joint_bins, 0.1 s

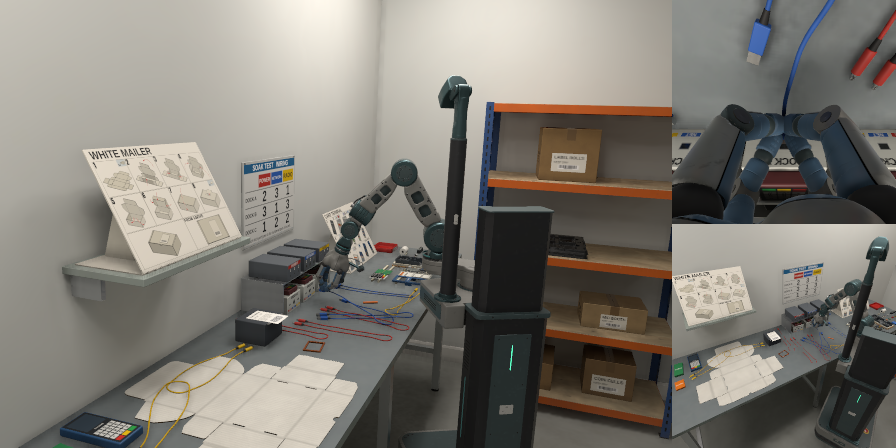R joints -50 -24 24 123 5 13 -33, 308 519 59, 18 31 -93, -29 92 25, 4, tips 0 -9 155, 9 0 155, 0 14 158, -15 0 158. Torso joints 585. Base. Camera -1760 816 731, 97 -15 -20, -15 -99 3

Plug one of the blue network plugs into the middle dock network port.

129 129 131 126 127 127 127 0 128 129 128 127 128 127 128 127 127 129 128 127 128 128 128 128
